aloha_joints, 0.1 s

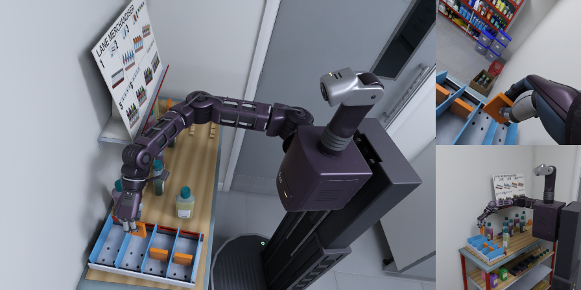R joints 89 20 -93 74 112 -48 -28, 559 67 212, -3 13 -99, 28 95 12, 7, tips 13 28 105, 20 49 105, 5 48 105, -9 35 47, -18 35 43. Torso joints 746. Base. Camera 447 432 954, -15 -66 -73, -99 10 12
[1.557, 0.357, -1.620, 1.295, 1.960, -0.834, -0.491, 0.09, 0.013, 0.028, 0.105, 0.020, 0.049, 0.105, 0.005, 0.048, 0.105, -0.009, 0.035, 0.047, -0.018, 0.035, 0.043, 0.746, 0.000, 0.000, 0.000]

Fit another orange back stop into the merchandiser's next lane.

[1.472, 0.279, -1.614, 1.148, 1.985, -0.826, -0.642, 0.00, 0.014, 0.041, 0.101, 0.019, 0.044, 0.104, 0.004, 0.042, 0.102, -0.009, 0.035, 0.047, -0.018, 0.035, 0.043, 0.745, 0.000, 0.000, 0.000]
